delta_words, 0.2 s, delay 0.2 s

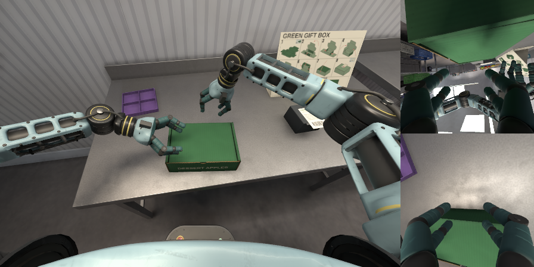R 47 427 434, -27 96 11, 96 27 -2, 56, tips 19 -36 131, 19 36 131, -19 36 131, -19 -36 131. L -71 410 275, 91 41 0, 8 -17 98, 62, tips 19 39 131, 19 -40 131, -19 -40 131, -19 40 131. Base. Head 0 54. Camera 562, 0 81 58, 100 0 0

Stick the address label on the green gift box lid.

R right 142 up 4 near 29 tipaway 7 cw 19 tipleft 4 close 16t500508499i500489499m500489499r500511499 L up 4 away 31 tipaway 40 cw 21 tipleft 15 close 34t500482500i500518500m500518500r500482500 B500500500
